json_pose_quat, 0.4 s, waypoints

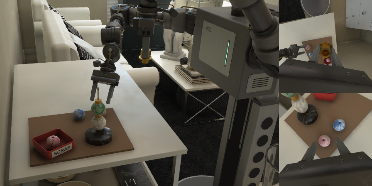R 554 -168 877, 37 46 -81, 78 -63 1, 62. L 455 62 1152, 0 1 -100, 44 90 0, 33. Base. Camera 852 989 1483, -34 -83 -43, -93 36 4
{"right": {"position": [0.554, -0.168, 0.877], "rotation": [0.133, -0.856, -0.412, -0.282], "gripper": 0.062}, "left": {"position": [0.455, 0.062, 1.152], "rotation": [0.002, -0.225, -0.974, -0.002], "gripper": 0.033}, "base": [0.000, 0.000, 0.000]}

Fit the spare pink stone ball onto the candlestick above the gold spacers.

{"right": {"position": [0.544, -0.171, 0.872], "rotation": [0.135, -0.856, -0.412, -0.280]}, "left": {"position": [0.455, 0.062, 1.153], "rotation": [0.001, -0.226, -0.974, -0.002], "gripper": 0.023}}
